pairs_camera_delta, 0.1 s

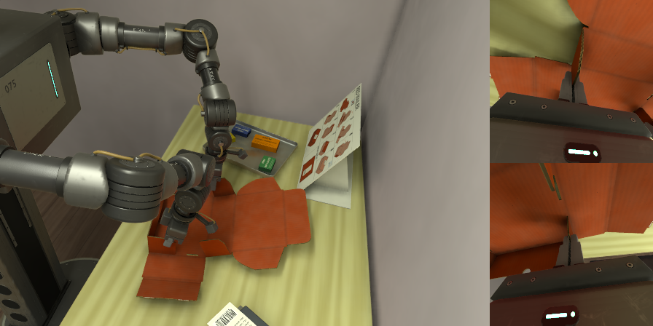R -213 218 1047, -41 69 59, -4 64 -77, 2. L -106 75 1243, -13 76 64, -3 64 -77, 2. Base. Camera 917, 8 -76 -64

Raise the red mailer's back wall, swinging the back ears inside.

R: position x=-1 y=+0 z=-1 rotation rx=+0.0 ry=-0.5 rz=+0.2 grip=-2 | L: position x=-8 y=+2 z=+1 rotation rx=+0.0 ry=+6.5 rz=-6.9 grip=-2 | base forward=+0 left=+0 turn_left=+0.0
